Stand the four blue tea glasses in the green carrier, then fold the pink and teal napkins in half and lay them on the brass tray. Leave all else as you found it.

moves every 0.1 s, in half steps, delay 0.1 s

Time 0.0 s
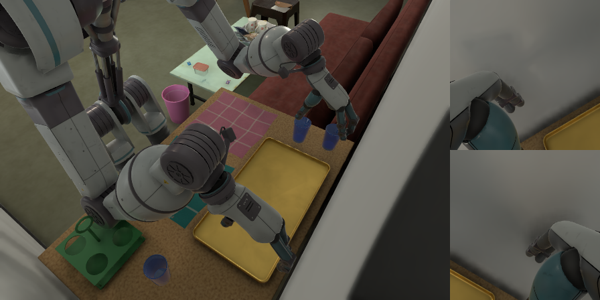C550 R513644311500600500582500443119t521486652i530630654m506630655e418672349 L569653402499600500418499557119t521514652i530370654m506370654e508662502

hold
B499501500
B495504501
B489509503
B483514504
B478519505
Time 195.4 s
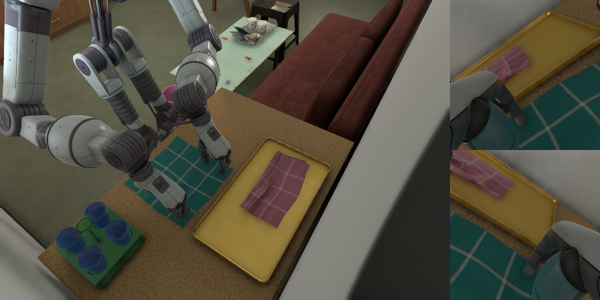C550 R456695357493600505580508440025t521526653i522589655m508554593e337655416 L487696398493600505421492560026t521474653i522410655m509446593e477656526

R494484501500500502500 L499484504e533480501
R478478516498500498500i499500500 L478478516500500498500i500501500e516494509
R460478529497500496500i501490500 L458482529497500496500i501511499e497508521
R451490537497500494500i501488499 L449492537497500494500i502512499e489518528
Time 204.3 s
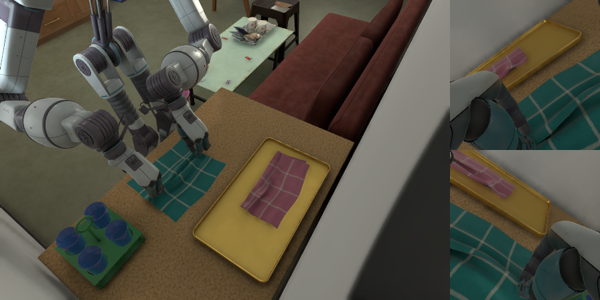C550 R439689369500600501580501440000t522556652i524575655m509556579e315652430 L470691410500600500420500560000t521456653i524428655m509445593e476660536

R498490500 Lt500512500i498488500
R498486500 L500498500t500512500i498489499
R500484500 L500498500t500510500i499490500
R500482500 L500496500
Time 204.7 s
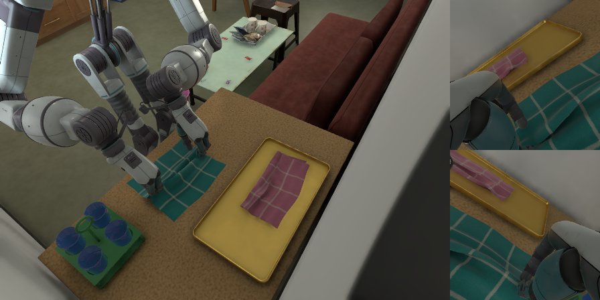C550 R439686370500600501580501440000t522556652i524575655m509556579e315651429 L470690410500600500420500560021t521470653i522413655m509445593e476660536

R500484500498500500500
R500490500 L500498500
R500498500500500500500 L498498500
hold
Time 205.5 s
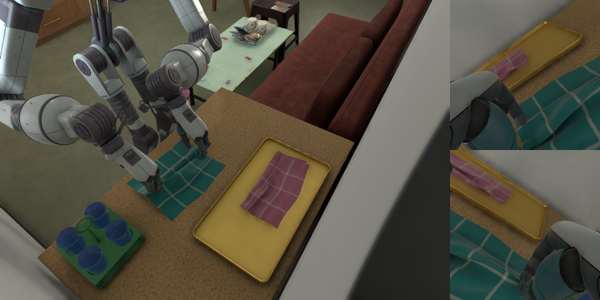C550 R439683370500600500580500440000t522556652i524575655m509556579e315651428 L470689410500600500420500560027t521475653i522409655m509445593e476660536

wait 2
L486500511
L471500523502500502500
L459500535503500504500
L452498541503502504500e488512522
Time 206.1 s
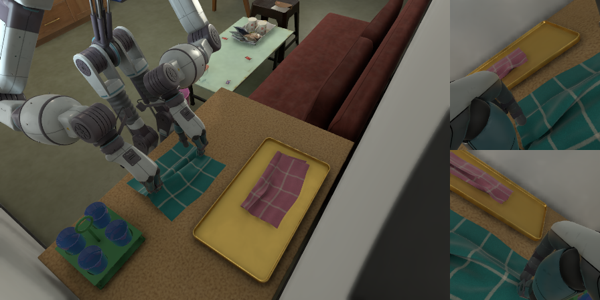C550 R439683369500600500580500440000t522556652i524575655m509556579e315651428 L467689412499600501420499560027t521475653i522409655m509445593e475661537

L448500541505502503500e488512522
L450504541505500505500e483512521
L457514534
L464522526503500504500
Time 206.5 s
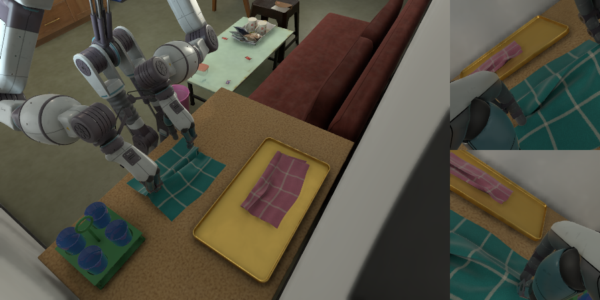C550 R439683370500600500580500440000t522556652i524575655m509556579e315651428 L457689421496600503420495560027t521475653i522409655m509445593e472664542

L475530519
L488530510
L495524505
L496518503
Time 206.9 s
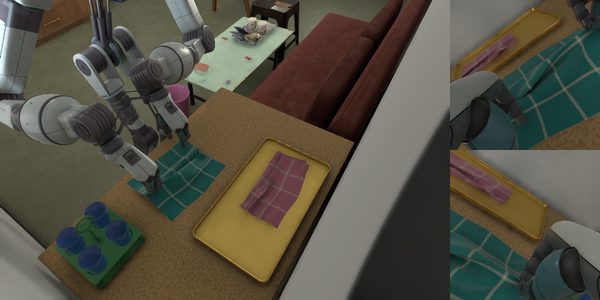C550 R439683370500600500580500440000t522556652i524575655m509556579e315651428 L451694425495600504421494560027t521475653i522409655m509445593e468666546

hold
hold
Li500500499
hold
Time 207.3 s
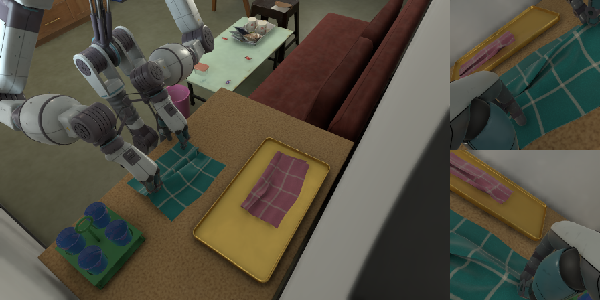C550 R439683370500600500580500440000t522556652i524575655m509556579e315651428 L451696426495600504421494560027t521475653i522409655m509445593e467667547

hold
L500504502
hold
L500506500
Li500501501
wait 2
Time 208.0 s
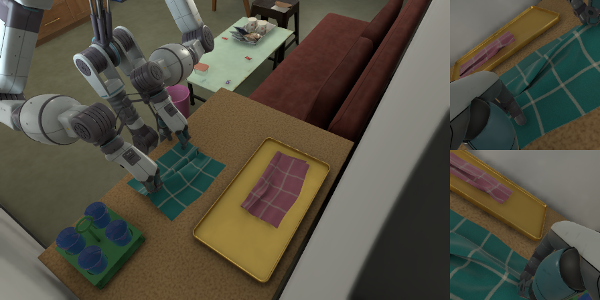C550 R439683370500600500580500440000t522556652i524575655m509556579e315651428 L451696425495600503421494560028t521475653i522409654m509445593e467667547

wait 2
L498506502
L495506505
L491506508
L488508510
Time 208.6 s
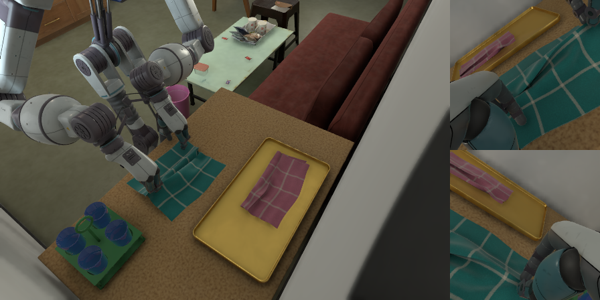C550 R439683370500600500580500440000t522556652i524575655m509556579e315651428 L451696426495600503421494560028t521475653i522408655m509445593e467667548

L486508513i500504499
L484506513505500503500
L482506513i500508499
L482506513i500508499
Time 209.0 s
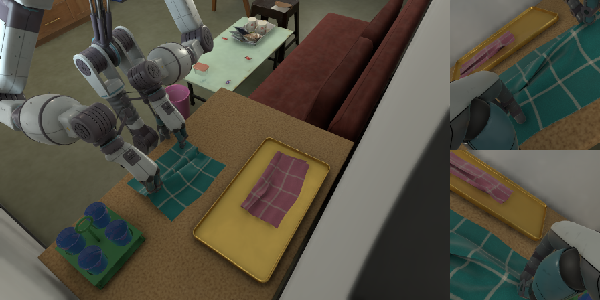C550 R439683370500600500580500440000t522556652i524575655m509556579e315651428 L448696428495600503421494560030t521475653i521405655m509445593e466667549

L486506511i501508499
hold
Li500507500
Li500506500
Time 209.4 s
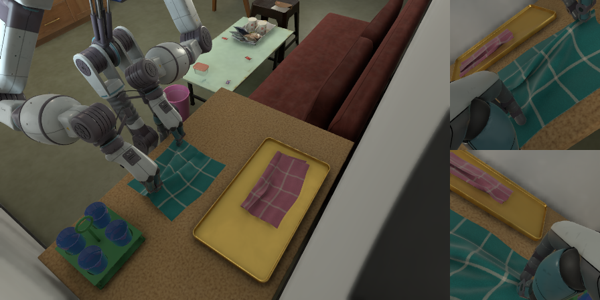C550 R439683370500600500580500440000t522556652i524575655m509556579e315651428 L446696430495600504421494560028t521475653i522408654m509445593e465668550

hold
hold
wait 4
L494506503
L493506505503498504500
